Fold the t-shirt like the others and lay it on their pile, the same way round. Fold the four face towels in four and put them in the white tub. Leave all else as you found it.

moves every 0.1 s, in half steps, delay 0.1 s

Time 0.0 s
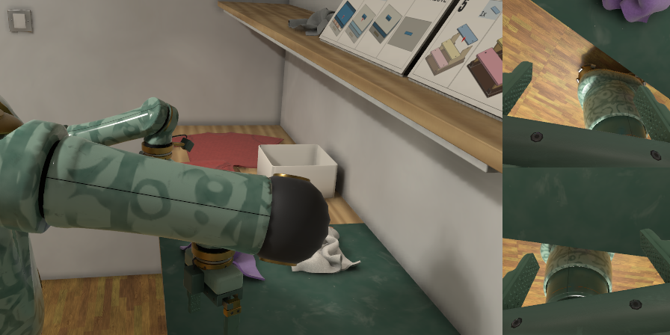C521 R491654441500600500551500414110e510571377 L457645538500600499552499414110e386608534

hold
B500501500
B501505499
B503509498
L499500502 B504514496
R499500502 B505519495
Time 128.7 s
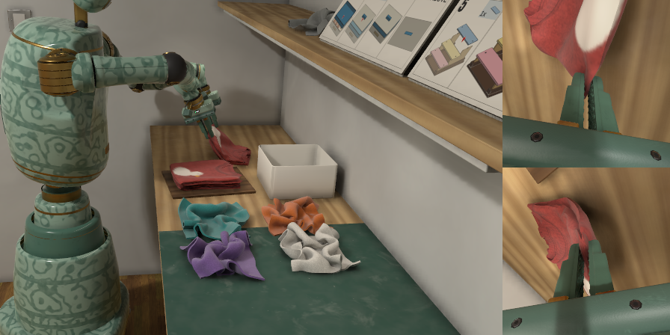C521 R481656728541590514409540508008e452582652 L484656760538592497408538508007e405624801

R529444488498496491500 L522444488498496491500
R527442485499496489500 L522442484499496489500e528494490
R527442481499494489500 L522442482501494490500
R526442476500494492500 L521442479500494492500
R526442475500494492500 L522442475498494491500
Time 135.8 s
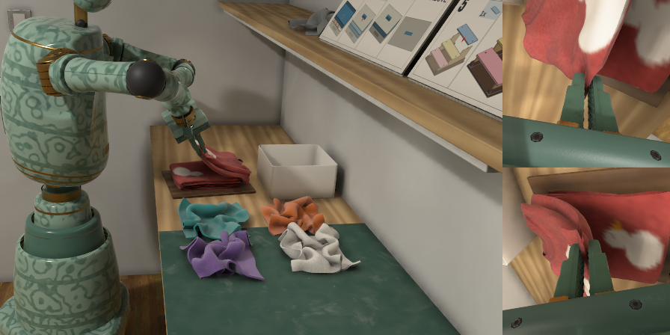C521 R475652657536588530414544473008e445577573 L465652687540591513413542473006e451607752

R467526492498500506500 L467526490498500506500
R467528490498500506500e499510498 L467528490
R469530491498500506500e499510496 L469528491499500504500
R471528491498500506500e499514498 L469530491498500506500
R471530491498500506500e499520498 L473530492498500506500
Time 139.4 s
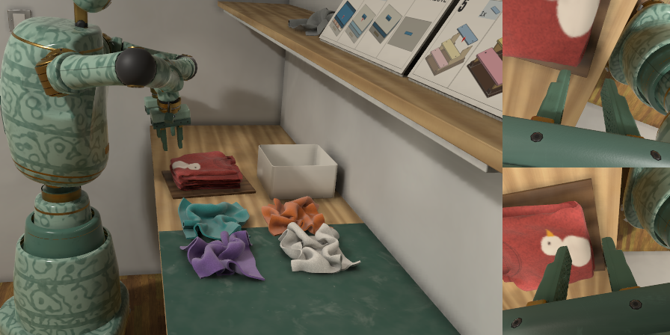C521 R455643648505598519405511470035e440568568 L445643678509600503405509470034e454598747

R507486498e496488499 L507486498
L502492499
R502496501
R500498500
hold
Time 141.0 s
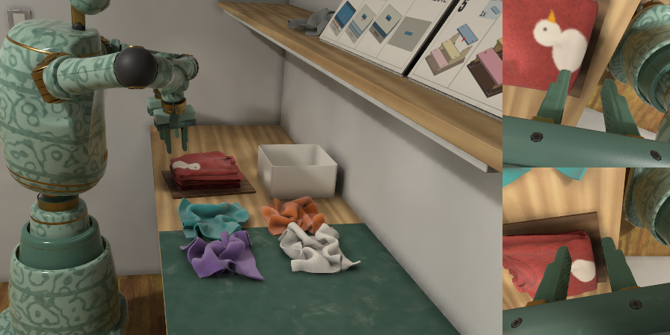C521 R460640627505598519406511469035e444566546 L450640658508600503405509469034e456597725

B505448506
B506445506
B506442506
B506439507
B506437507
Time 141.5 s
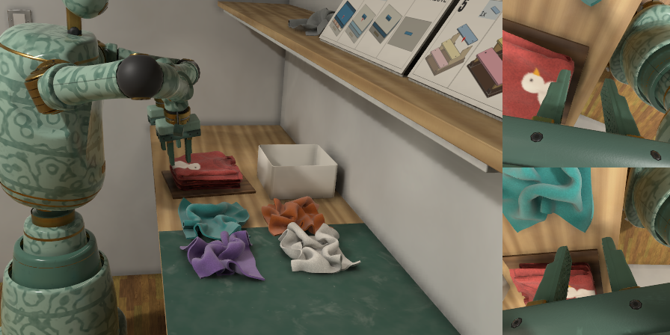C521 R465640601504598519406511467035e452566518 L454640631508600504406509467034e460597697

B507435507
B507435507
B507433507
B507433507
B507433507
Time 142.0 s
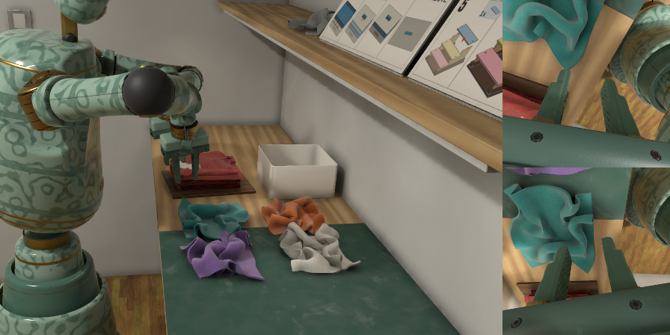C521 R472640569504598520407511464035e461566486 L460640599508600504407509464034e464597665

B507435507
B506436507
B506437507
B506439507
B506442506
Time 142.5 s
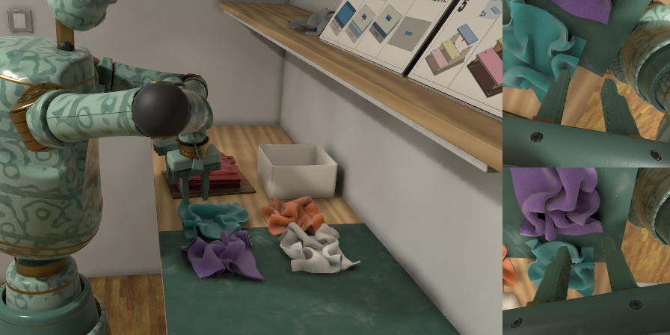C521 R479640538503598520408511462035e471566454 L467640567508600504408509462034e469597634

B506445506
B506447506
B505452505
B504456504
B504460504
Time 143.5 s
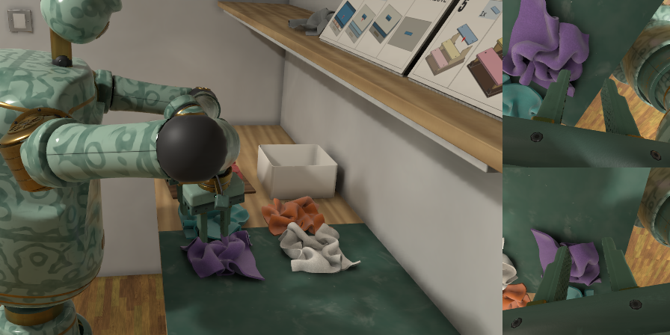C521 R491640498503598520410511459035e484566416 L477640527508600504409509459034e477597596

B501492501
hold
hold
hold
hold
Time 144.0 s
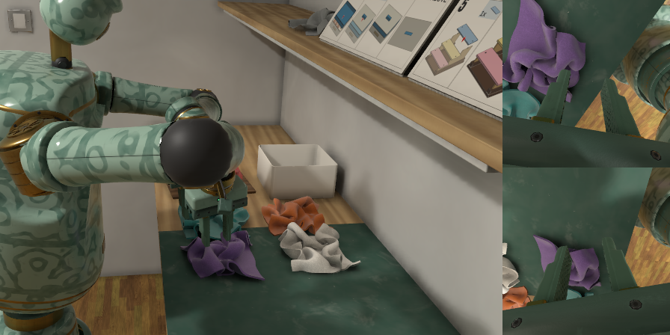C521 R492640495503598520410511459035e485566415 L478640525508600504410509458034e477597594

R497500503498494499500 L498500508
R495500511498486499500 L497500518500502500500
R494500519496480499500 L494500527499504502500
R493502523497476497503 L493502531499506502503
R490504526495470496500 L493504538499506502500
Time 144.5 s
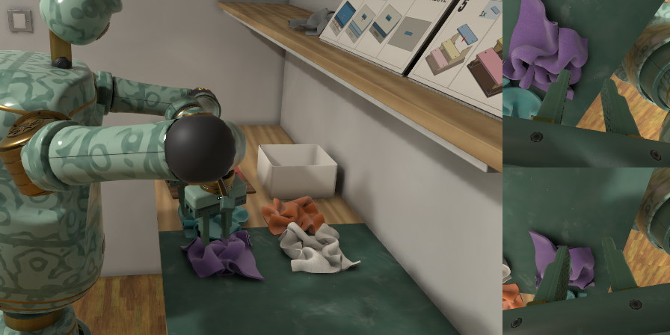C521 R491641498501598518415510449036e487565419 L477641529507600504409508460035e476597599

R490504526494468498500 L492504539499506504500
R491506529494468498500 L493506538499506504500e482520538
R491508529495466496500 L493510536499506502500
R491510529495466496500 L493512536499508502500
R491512529494468498500 L493512536499508502500
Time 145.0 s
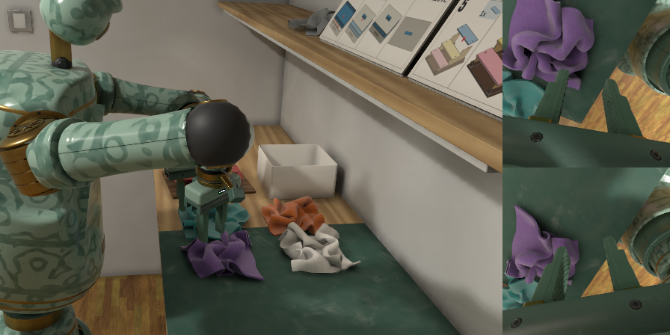C521 R488643505499599513434509425038e492564431 L476643539506600502406506466037e471602610

R491514529494468498500 L492514535501506504500
R491516529495468496503 L492514533501506504503
R491516529495468496500 L493516531499506502500
R491516529494468498500 L495518530499506502500
R493518529494466498500 L493520529499506502500e472530525
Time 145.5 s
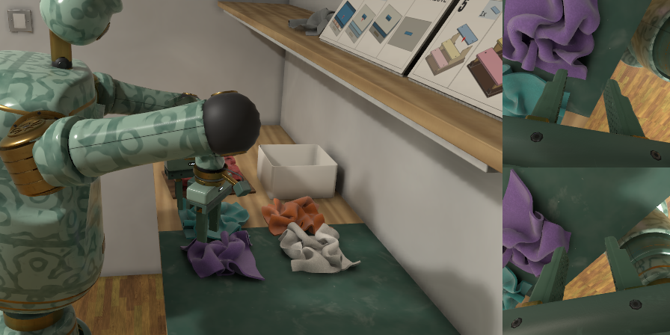C521 R486647513498600507460506409041e495564444 L474647547503600501404503471040e464607618

R494522527497466497500 L493520529499506502500
R493522529497468497500 L494522527499506502500
R493522529495468496500 L494524525499506502500
R495524530495468496500 L494526525499506502500
R495528530494468498500 L494528525499506502500
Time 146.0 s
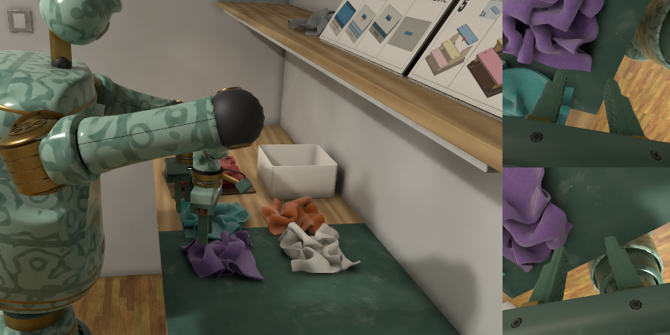C521 R485653521499600502490502401041e497566457 L473653555501600500403501477040e456614625

R493536529498468499500 L493534523499506502500
R494540527500472500500 L494540519500506500500
R496538522501478498500 L498540514502506501500
R497530516501484498500 L499532510e477530501
R498516508 L498516506
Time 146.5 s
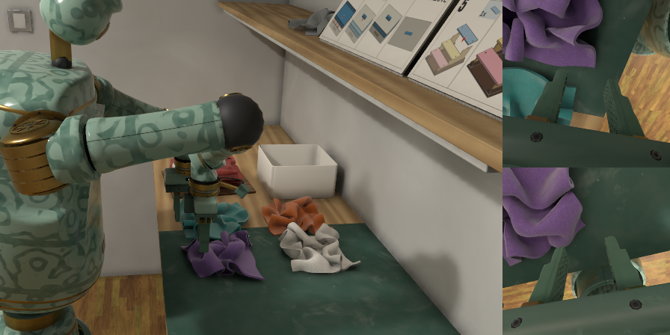C521 R483663528500600500515500401041e497572467 L472663560499600500402499482040e448622627

R499504502500498500500
hold
hold
R498506499502500501500 L496508499499500498500
R496516501504500501496 L494516498499500496497
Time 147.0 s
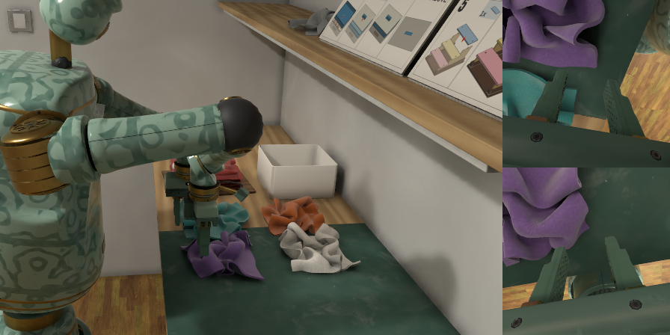C521 R483665529500600500517500401041e498573468 L471665560500600500402500483040e447623627

R494526500506500500500 L492526500502500494500
R496532499508500500496 L492534500502500492497
R496538499508500500500 L494538498500502492500
R496540501508500502500 L496540499500502492500
R498540501 L498540499
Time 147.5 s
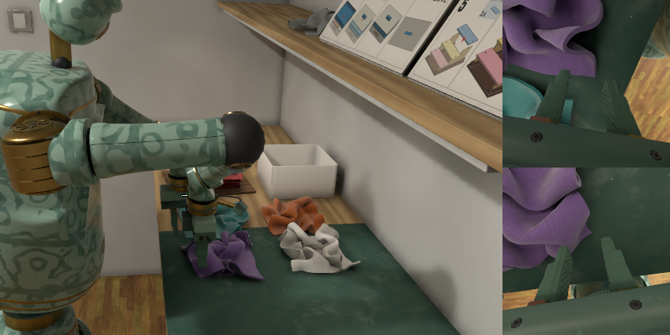C521 R482674529499600506517507402033e499580466 L470674560506600501402506483036e441631626

R500536500 L498536499
R500530500 L500530500e479524494
R500520500 L500522500
R498510499 L498510499
L498502499
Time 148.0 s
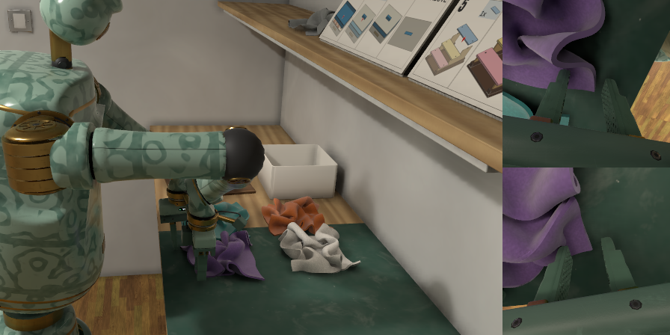C521 R482681529498600507517507402033e499585467 L470681560507600501402507483036e436636625

hold
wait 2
R500502500 L500500500
R500504500 L500504500
R498504499
R499504498 L498504499
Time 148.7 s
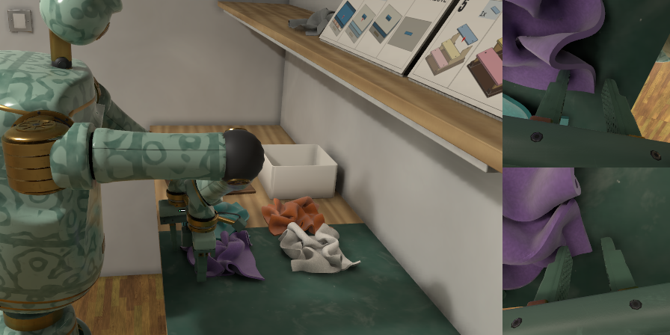C521 R482681529498600507517507402033e499586467 L470682560507600501402507483036e436636625

R501504498 L498504499
L500506500
R500502500 L500506500
R500504500
hold
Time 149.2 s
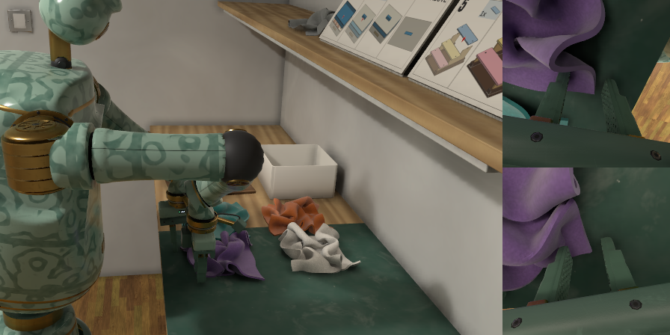C521 R482682529498600507517507402033e499586467 L470682560507600501402507483036e435636625

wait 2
R500504500500500500500
R500504500502500499500 L498502499
hold
R501504498502500501500 L500504500499500502500
R500504500504500501496 L500504500499500502495
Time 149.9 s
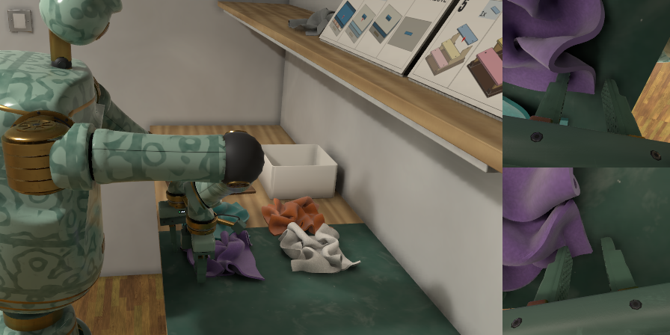C521 R482682529499600509517509402033e499586466 L470682560507600501402507483036e436636625

R499502502 L502504501
R499502502500500500495 L502504501500500500494
R499504504500500500500 L504502501501500498500
R499504504502500501496 L504504501501500498496
R498502506 L506504502
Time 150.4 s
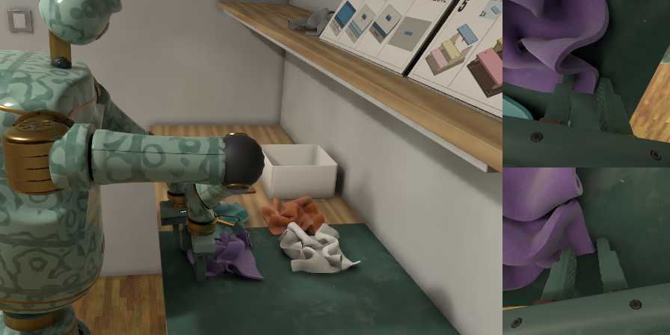C521 R482682530498599512517512402021e499587465 L471682560508600501402508483021e436636625

R499504504502500501495 L504504501501500498496
R500504506502500501500 L506504500
R498504506504500501496 L506502500501500496495
R498504506504500501500 L508504500501500496500
R498502506504500501497 L506504502501500496497
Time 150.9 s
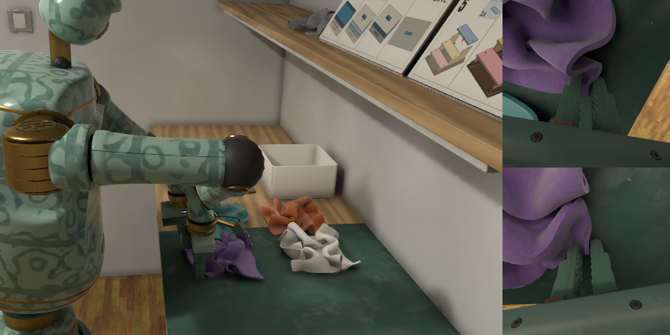C521 R482682531498599515517515403011e499588464 L472682561511599502402511483012e436636625

R500504506506500502500 L508504502500500494500
R499504504506500502497 L506504502500500494497
hold
R499504502500500500504 L503504503
hold
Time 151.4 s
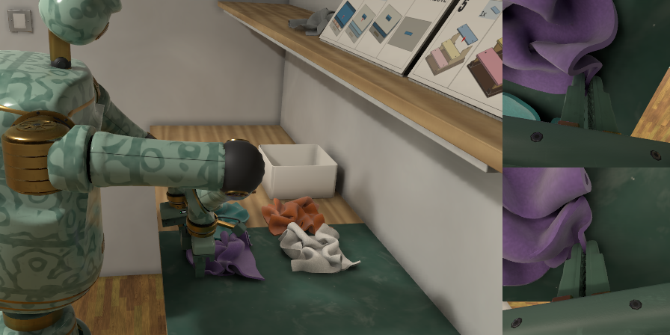C521 R482682531497598518517518403004e499589462 L473682560514599501402514483006e435637625

R499504502500498500495 L503504503
L503504503502500501490
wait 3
L499504504
hold
L499506504
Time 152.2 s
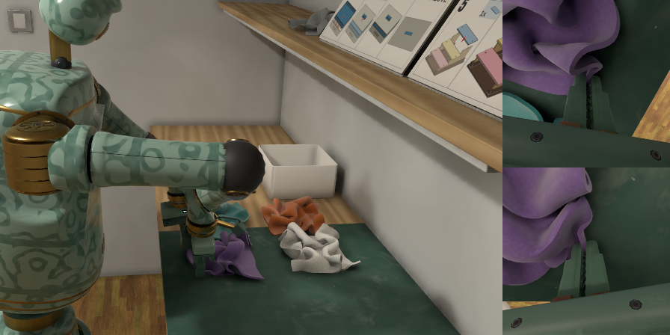C521 R482682532497598518518518403003e499589462 L473682560514599502402514483003e435637625

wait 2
R501492498 L501494504
R502478494 L501480504
R503462489 L503464503
R503448482 L506450500
R505440476499502498500 L509442498501498498500
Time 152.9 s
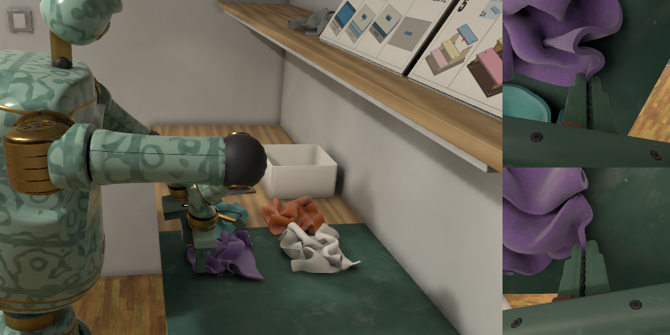C521 R483675529497598518518518403003e499583459 L474675561514599502402514483003e439633626

R508440475498502493500 L511440499
R512440472498502491500 L515440500501500496500
R516440467499502489500 L517440499
R517442463500502487500 L520440498501500496500
R519442464500502487500 L520442498501500496500e535458496
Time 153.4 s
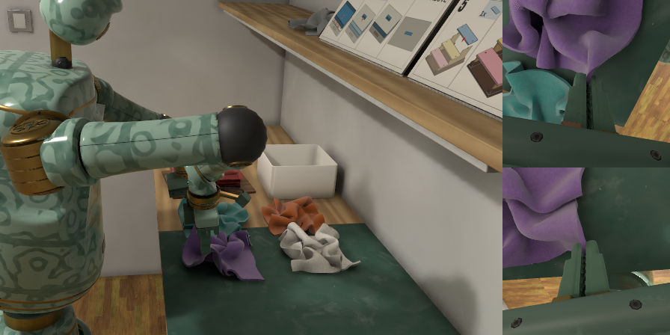C521 R486659521507598518517516403003e497569449 L478659561517599503403517483003e449621627

R519442466500502487500 L518442495501500496500e533458495
R516442467498502487500 L516440494501500496500e533452495
R512440468497502489500 L510438495501500496500e530444497
R509438471498502491500 L506438495e528442498
R506438475 L504438493501500498500e526440495
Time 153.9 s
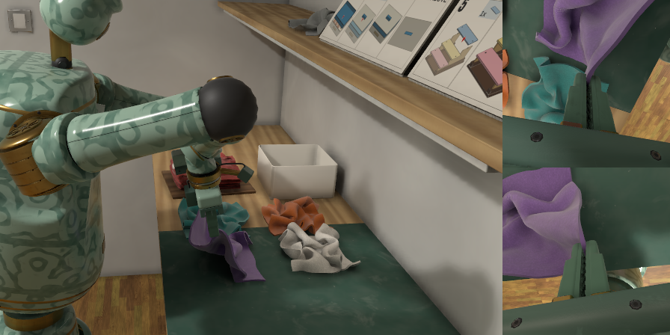C521 R490643513517597517517514402003e492557439 L482643560520598504404520483003e457607626

R504438474 L502436492e525438495
R503436476 L500436492e521438494
R504434478 L500434492e516438494
R504434480 L500434492e514438494
R503434482 L500434492e511438493
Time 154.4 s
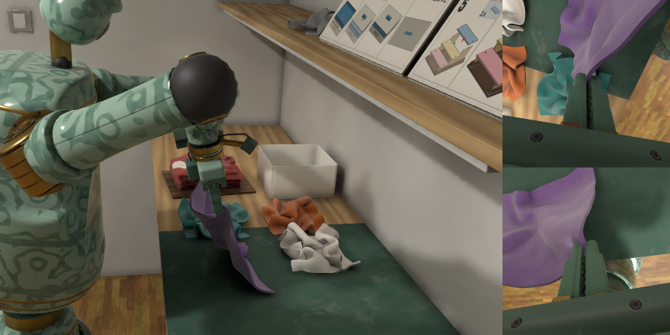C521 R492625506518597517517514402003e484548428 L482625558520598504404521483003e463591625

R503440484 L502436492e509442492
R502444486 L500440494e502438494
R502454488 L499452496e499444498
R500464494 L499466496e497458497
R499482498 L501482498
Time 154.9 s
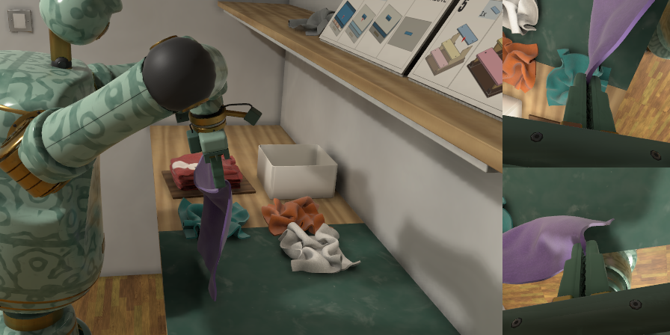C521 R492612503517597517517514402003e478543423 L483612556520598504404521483003e463576623

R500494500
R500500500
hold
R498500499501500498500
hold
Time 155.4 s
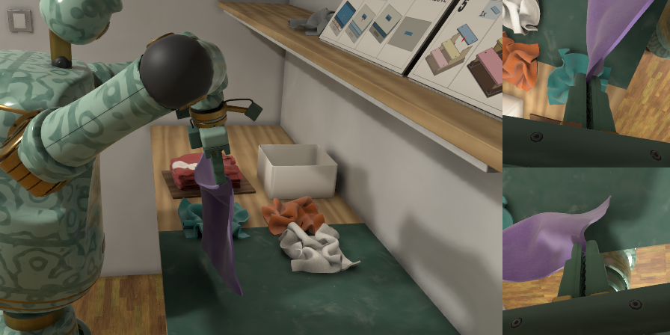C521 R492611503518597517517514402003e477543423 L483611556520598504404521483003e463575623

hold
hold
hold
hold
hold
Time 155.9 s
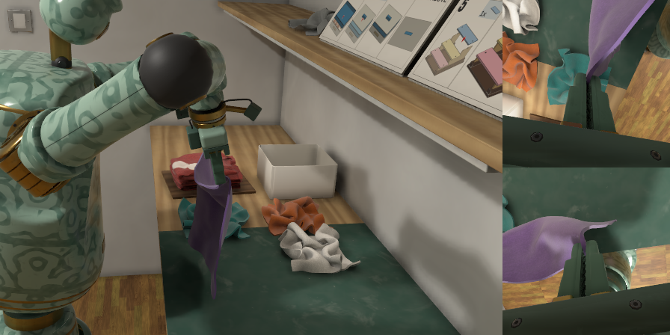C521 R492611503518597517517514402003e477543422 L483611556520598504404521483003e463575623

hold
hold
hold
hold
hold
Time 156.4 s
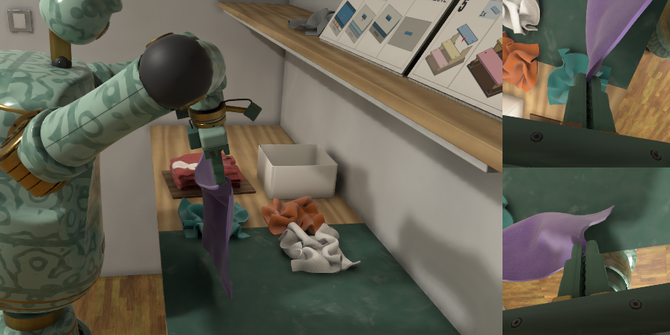C521 R492611503518597517517514402003e477543422 L483611556520598504404521483003e463575623

hold
hold
hold
hold
hold
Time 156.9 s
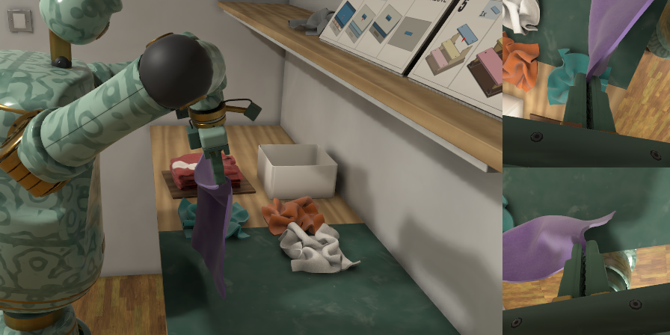C521 R492611503518597517517514402003e477543423 L483611556520598504404521483003e463575623

hold
hold
hold
hold
hold
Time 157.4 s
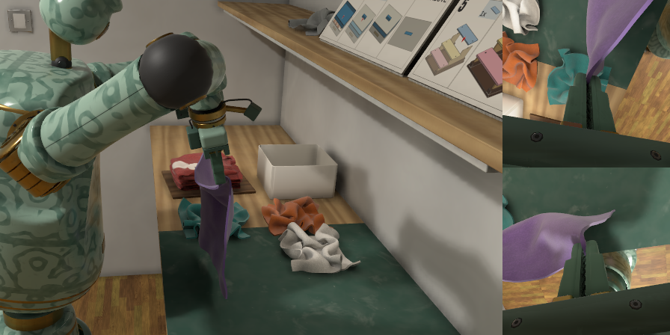C521 R492611503518597517517514402003e477543423 L483611556520598504404521483003e463575623

hold
hold
hold
hold
hold
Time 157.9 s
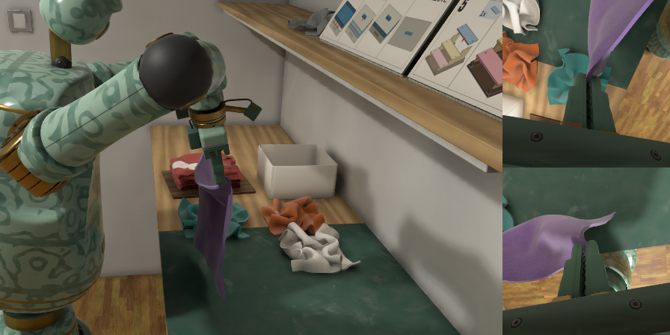C521 R492611503518597517517514402003e477543423 L483611556520598504404521483003e463575623

hold
hold
hold
hold
hold
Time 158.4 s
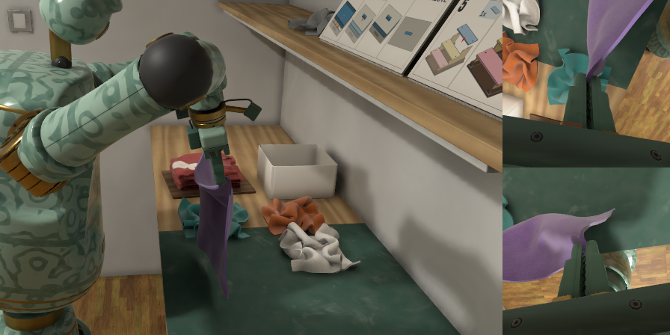C521 R492611503518597517517514402003e477543423 L483611556520598504404521483003e463575623

hold
hold
hold
hold
hold
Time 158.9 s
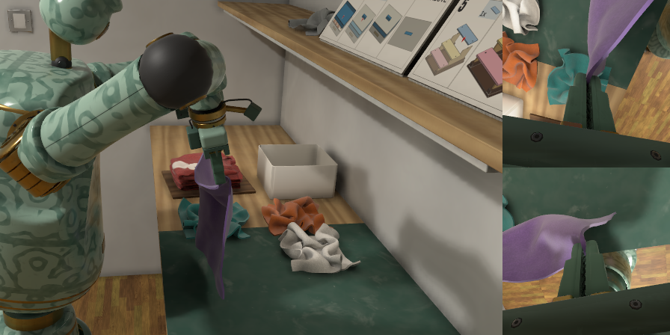C521 R492611503518597517517514402003e477543423 L483611556520598504404521483003e463575623

hold
hold
R501498498
R500498494 L499500502
R500498492
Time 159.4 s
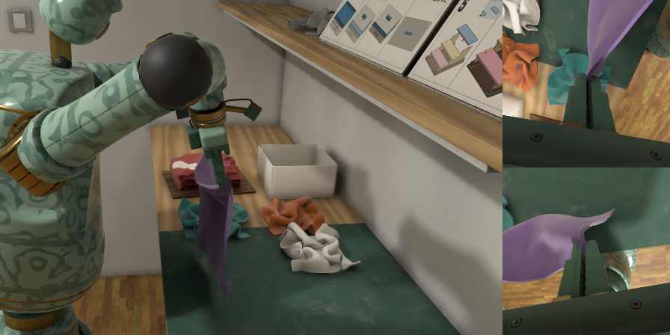C521 R492611502518597517517514402003e477543422 L483611556520598504404521483003e463575623

R500500492 L497498503
R501500490 L497498503
R501500490 L498498506
R501498490
R499498489 L499500504
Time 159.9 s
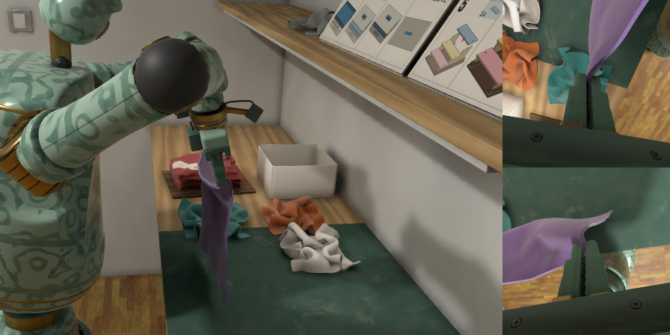C521 R493611500518597517517514402003e476543419 L483611557520598504404521483003e462575624

R500498487 L499500504
R502500488 L498498506
R501500490
R501498490 L499500504
R502498488 L497500503
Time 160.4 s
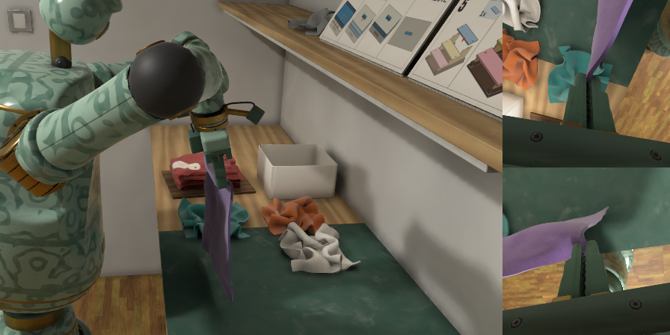C521 R493611497518597517517514402003e475544416 L483611558520598504404521483003e462576625

R500500487 L496498505
R499500489498500499500 L498498506
R501498490
R499500502500500500500 L498500499
R499500504
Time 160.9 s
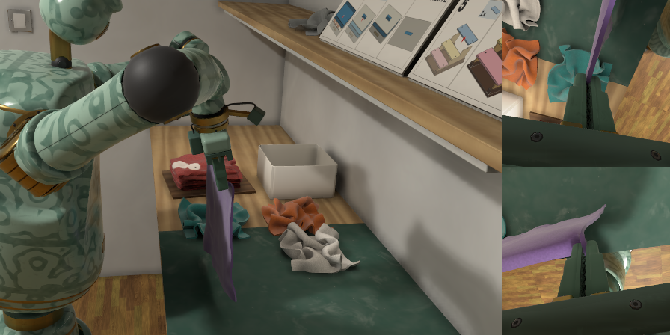C521 R494611495518597517517514403003e474545415 L482611559520598504404521483003e461576626

hold
L499498502
hold
hold
hold
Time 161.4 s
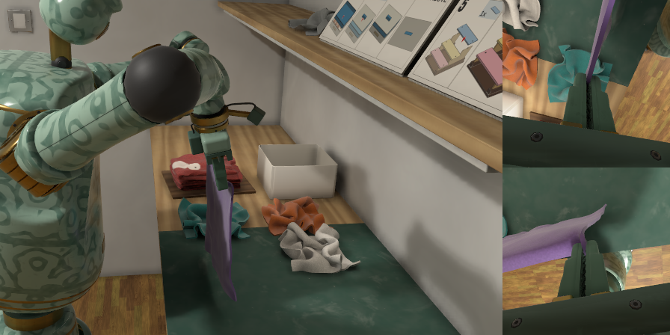C521 R494611495518597517517514403003e474545415 L482611559520598504404521483003e461576626

hold
hold
hold
hold
hold
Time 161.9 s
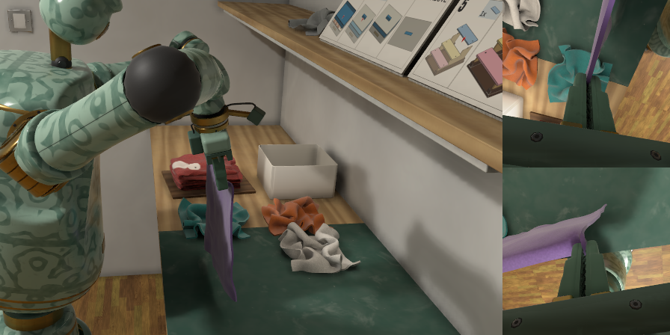C521 R494611495518597517517514403003e474545415 L482611559520598504404521483003e461576626

hold
hold
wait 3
R508496502498502499500 L508502502
R520492504 L516506503
R529492507 L526508504
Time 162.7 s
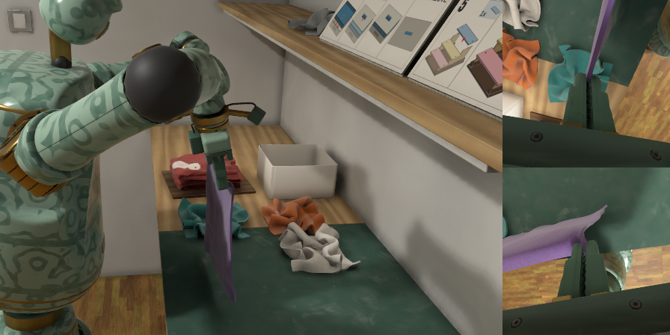C521 R495610496518597517517514402003e475545416 L483611559520598504404521483003e461577626

R537494509 L532510503
R539496508 L536516505
R539502508 L538520507
R536512507 L536526507
R534522506 L534528506
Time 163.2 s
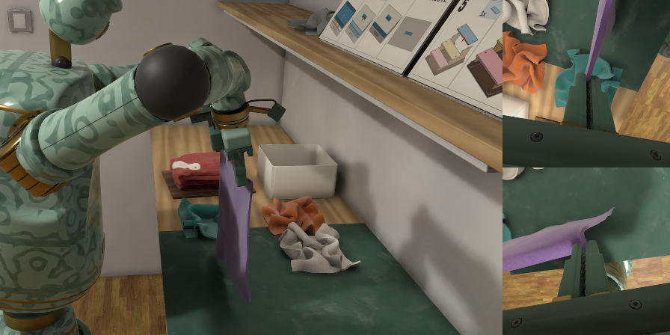C521 R505610498518597516516513402003e478546420 L493616560520598504404520483003e463583625

R532530505 L534532506
R532536505 L534536506e501548496
R530540505 L532538505e502552492
R530542505 L532538505
R530542505 L532538505
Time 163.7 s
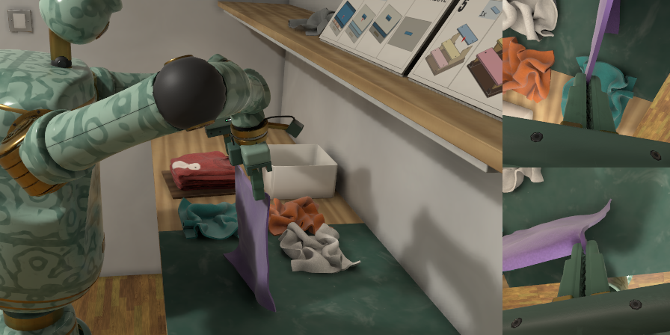C521 R513620500518597516517513402003e483551423 L501625562520598504404520483003e463595623

R530542505 L532538505
R530538505 L532536505
R532534503 L532534505
R532534503 L532534505
R532534505 L534534506
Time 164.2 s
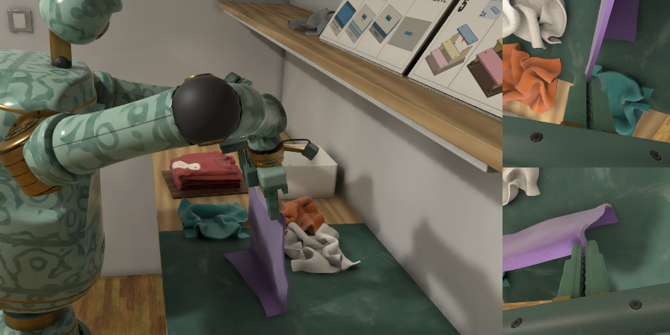C521 R522631501518597516516513402003e488557427 L510635564520598504404520483003e463604620

R532534505 L533534508
R532534505 L531534507e497540482
R530532505 L530532505
R528528504 L528530504
R522522503 L522524504
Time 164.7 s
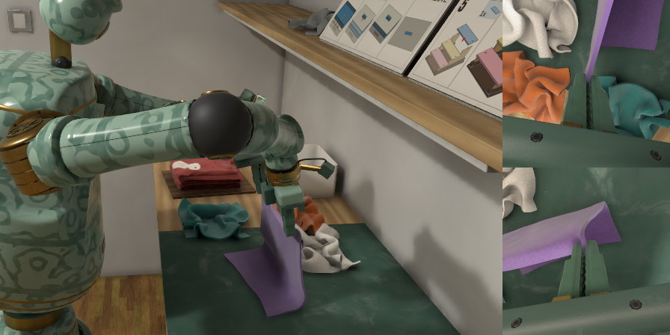C521 R531640502518597516516513402003e492563431 L519644565520598504404520483003e463613615

R516514503 L516516503
R508506500 L508508502
hold
R498498499
L498498499
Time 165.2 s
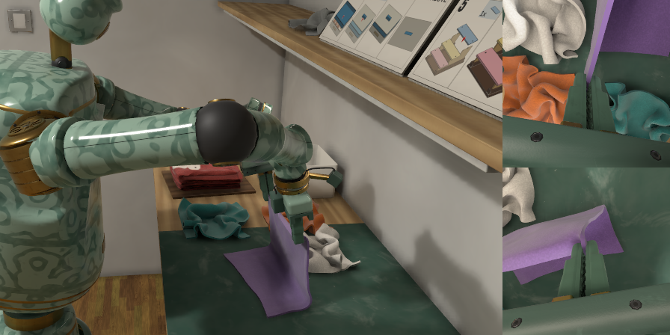C521 R534643503518597516517513402003e493565433 L522647566520598504404521483003e463615614

hold
hold
hold
hold
R510506501499496502500 L502500501500496500500
R524514503499494502500 L506502500500494500500
